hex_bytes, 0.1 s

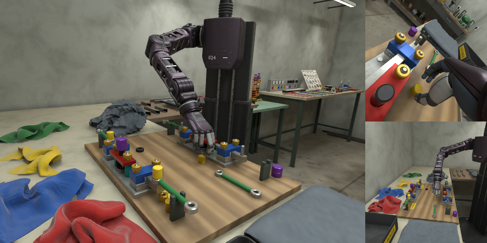R 67 255 653, 0 100 0, 58 0 -81, 33, tips 12 16 105, 20 62 106, 5 62 105, -8 34 55, -18 32 50. Base. Camera 319, 1 25 97, 100 -3 0

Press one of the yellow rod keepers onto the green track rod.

800800800800800800950800800800800800800800800800800800800800800800800800800
